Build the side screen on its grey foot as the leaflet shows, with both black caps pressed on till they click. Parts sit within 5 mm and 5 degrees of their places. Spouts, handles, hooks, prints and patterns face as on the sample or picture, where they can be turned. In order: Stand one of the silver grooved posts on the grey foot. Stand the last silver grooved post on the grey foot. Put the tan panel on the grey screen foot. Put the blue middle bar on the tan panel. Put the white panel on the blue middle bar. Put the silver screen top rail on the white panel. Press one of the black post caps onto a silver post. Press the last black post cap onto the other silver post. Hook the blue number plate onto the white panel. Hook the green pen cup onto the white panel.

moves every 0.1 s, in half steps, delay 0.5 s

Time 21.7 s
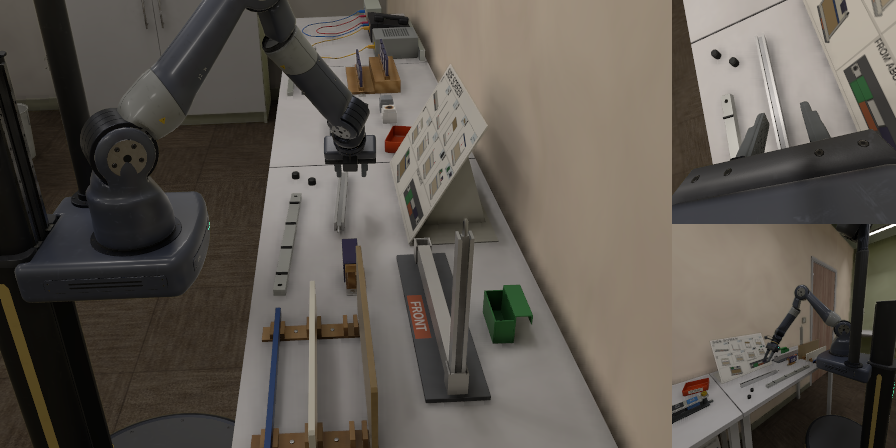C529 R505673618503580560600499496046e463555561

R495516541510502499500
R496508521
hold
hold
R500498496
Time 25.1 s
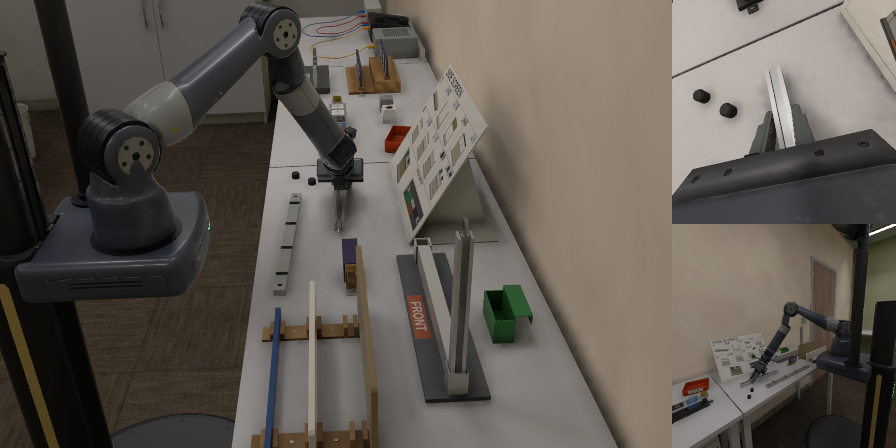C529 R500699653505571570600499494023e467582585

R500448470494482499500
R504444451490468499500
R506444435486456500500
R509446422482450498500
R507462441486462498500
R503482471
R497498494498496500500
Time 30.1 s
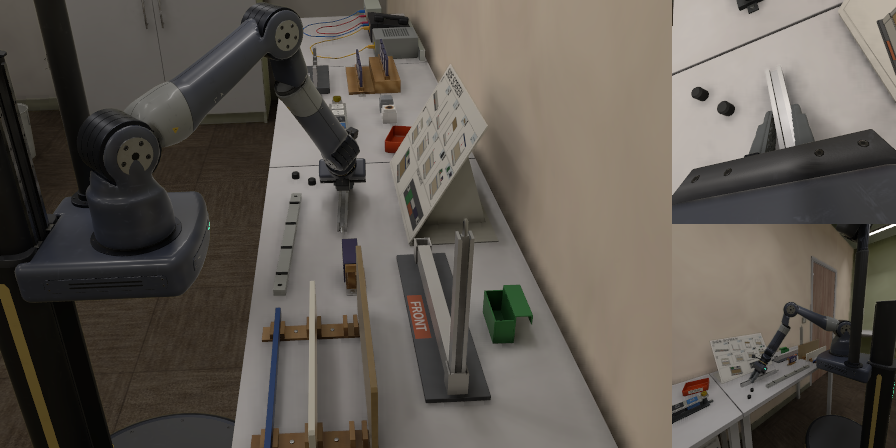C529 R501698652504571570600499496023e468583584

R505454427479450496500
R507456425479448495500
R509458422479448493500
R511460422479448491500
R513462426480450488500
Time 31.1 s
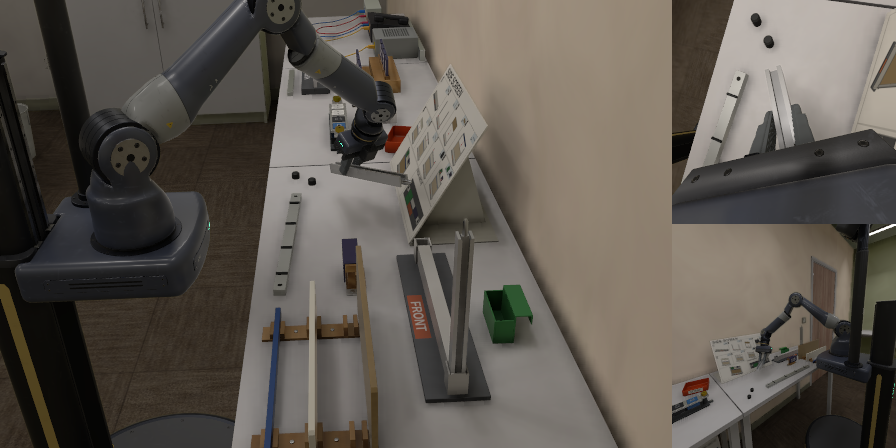C529 R504676625472587540582500557023e469566569

R522472433492448481500
R524474437494448481500
R525476441496448480500
R527476440498448480500
R527480442500448480500
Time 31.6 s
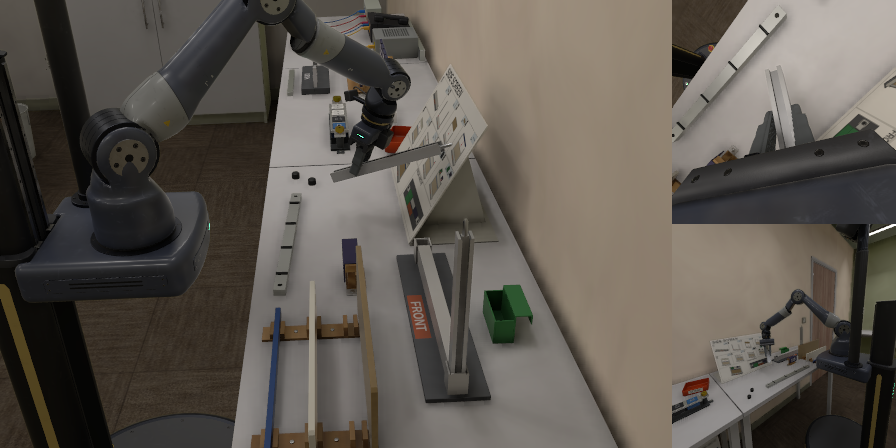C529 R509667606471595515546500589023e467561565

R530482446502448480500
R530484448504450479500
R530486450506450481500
R531488454508450481500
R533490456510448481500
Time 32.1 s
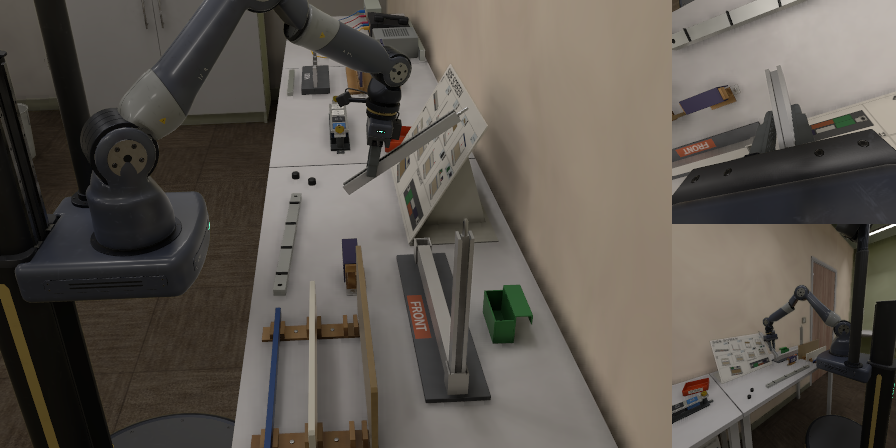C529 R516662590485599499498500600023e464555560

R531494456512448480500
R531496460514450482500
R532498462516450484500
R530502466520452483500
R528508466524452483500
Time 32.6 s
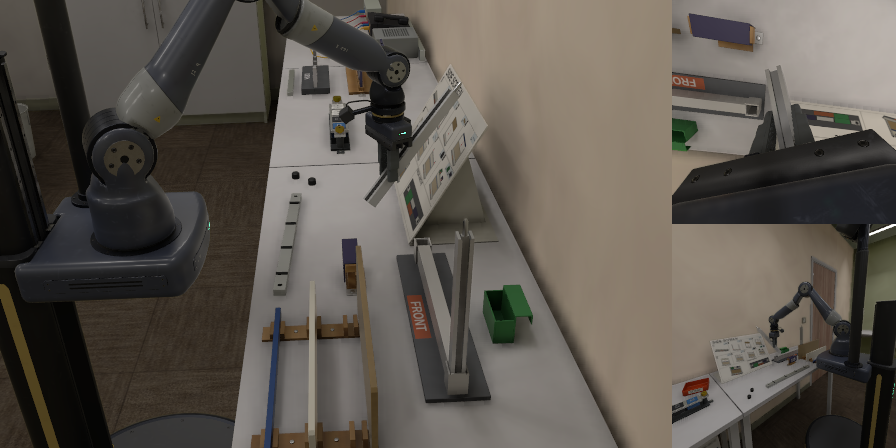C529 R525659577503600501452501588023e461549552

R526512469526452485500
R525516473529452488500
R522518479531456488500
R516522484535458490500
R511522489537460491500
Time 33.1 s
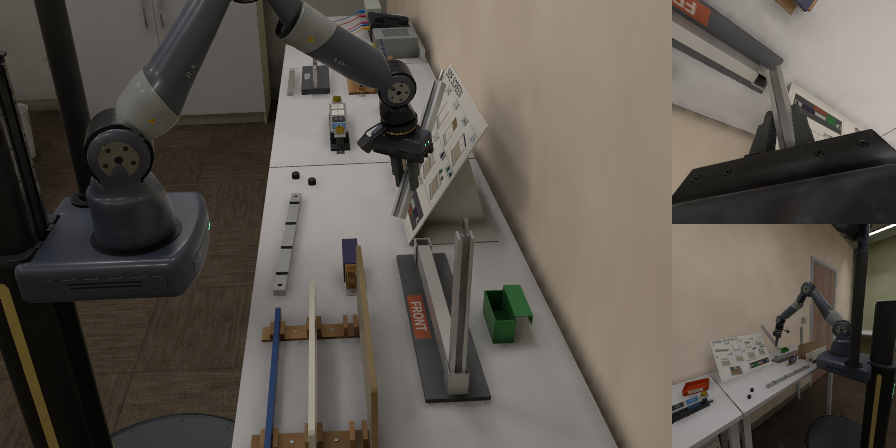C529 R534659567515597520417501556023e462547542

R507520493537466493500
R502516498532472496500
R498510500524480499500
R496504500514488500500
R496500500506494499500
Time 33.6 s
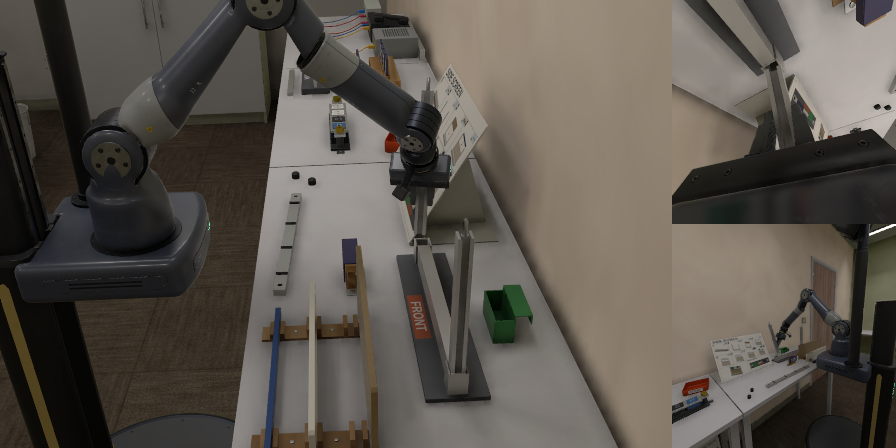C529 R540665560510585551402501518023e472555531

R498498498502498500500
hold
hold
hold
hold
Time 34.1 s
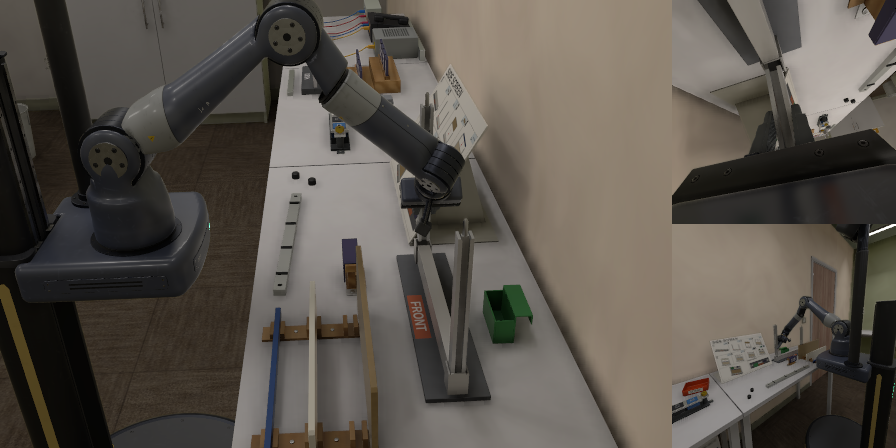C529 R541669560499572570400501498023e481567523

R498496500
R496498502
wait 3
R500506498
R500516500502500500500
R498520500
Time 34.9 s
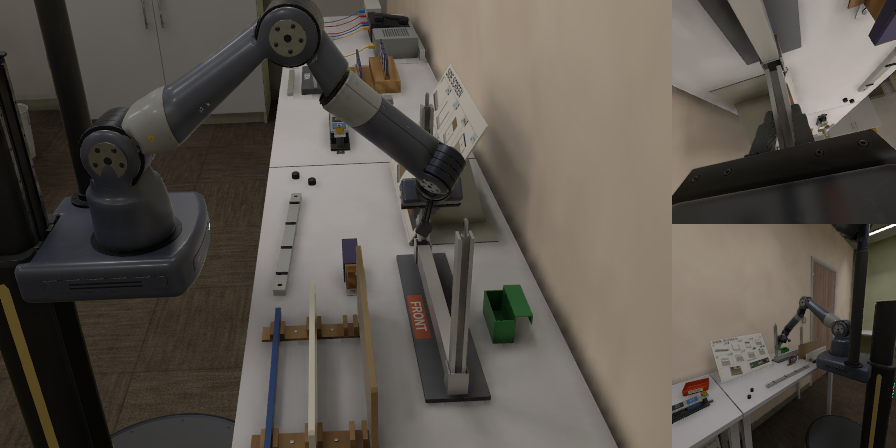C529 R541669560499571570400501498023e481568523

R498524498
R498532498
R498540498
R498536498
R498524498
R498510500
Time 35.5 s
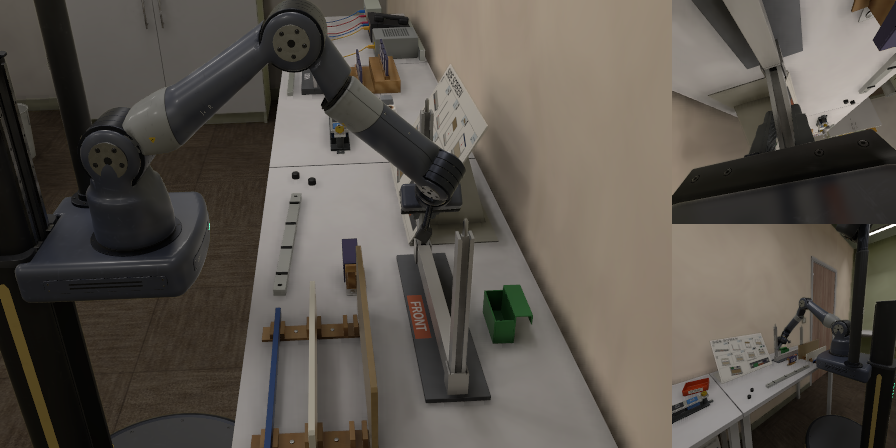C529 R541673561499571570400501498023e483570523

hold
hold
hold
hold
R498500500500500500523
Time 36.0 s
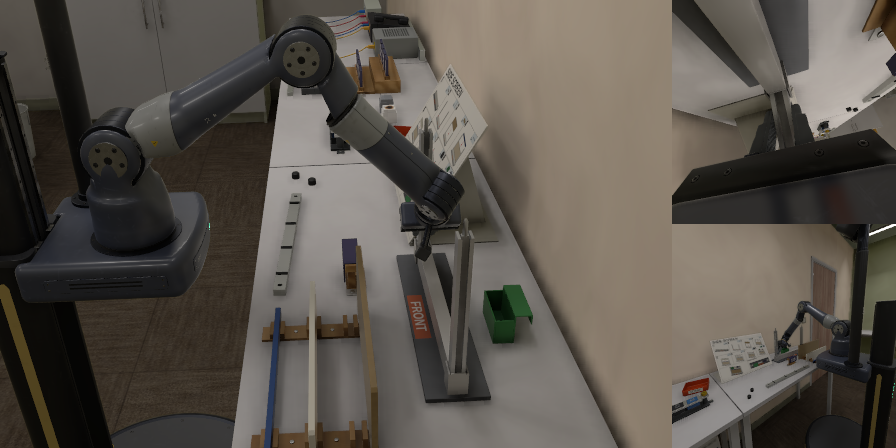C529 R541682561499571570400501498023e486576523

hold
hold
hold
hold
hold
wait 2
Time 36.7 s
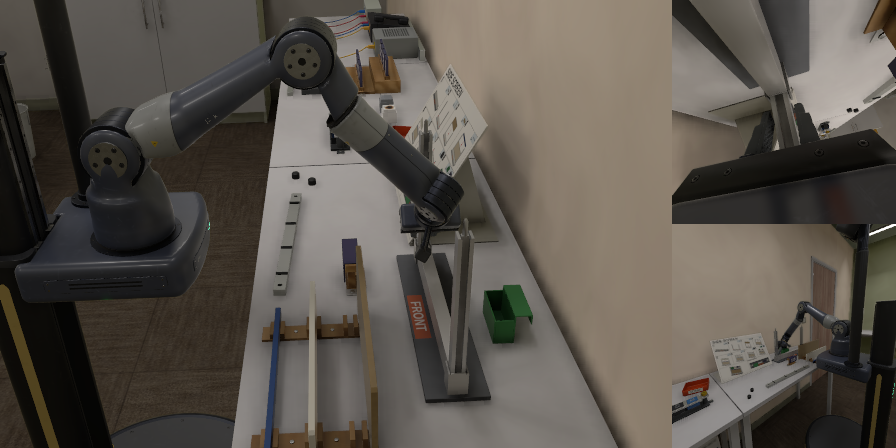C529 R541683561499571570400501498035e486577523

hold
hold
hold
hold
hold
